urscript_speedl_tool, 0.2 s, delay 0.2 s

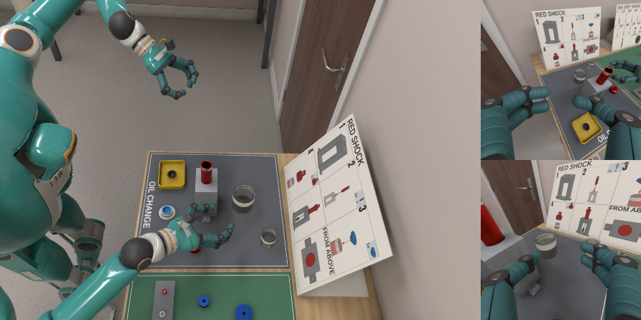R 7 856 478, 76 30 58, 60 3 -80, 59, tips 0 -39 145, 12 37 146, -12 38 146. L -90 697 789, 74 58 -34, -42 0 -91, 30, tips 0 24 129, 12 -23 130, -12 -23 131. Base. Camera 972, 6 78 62, 100 -7 0

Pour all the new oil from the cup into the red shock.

speedl(in_tool([-0.033, 0.126, 0.130, -0.28, -0.37, 0.08]), a=5) # right
rq_move(134) # right
set_thumb([0.000, 0.000, 0.000]) # right
set_index([0.000, 0.000, 0.000]) # right
set_middle([0.000, 0.000, 0.000]) # right
speedl(in_tool([0.000, 0.000, 0.000, 0.00, 0.00, 0.00]), a=5) # left
rq_move(193) # left
set_thumb([0.000, 0.000, 0.000]) # left
set_index([0.000, 0.000, 0.000]) # left
set_middle([0.000, 0.000, 0.000]) # left
set_base([0.000, 0.000, 0.00])
